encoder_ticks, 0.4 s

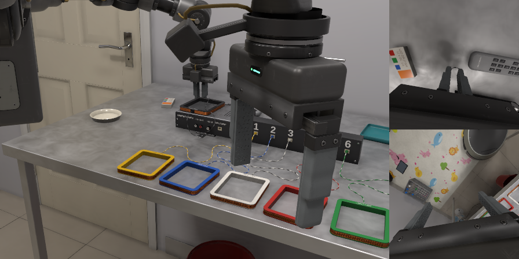R joints -1 117 4 127 -74 23 132, 340 -486 261, 0 0 -100, 0 100 0, 110. L joints 92 34 -117 59 -67 9 -21, 650 437 33, 5 4 -100, 66 -75 0, 16. Torso joints 798. Base. Camera 148 -772 444, 34 86 -37, 93 -37 1
2036,3380,2091,3497,1211,2311,3548,110,3093,2431,722,2715,1287,2156,1812,16,798,0,0,2048

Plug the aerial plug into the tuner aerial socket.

2036,3379,2090,3498,1210,2311,3548,110,3084,2439,720,2728,1300,2148,1798,16,798,0,0,2048
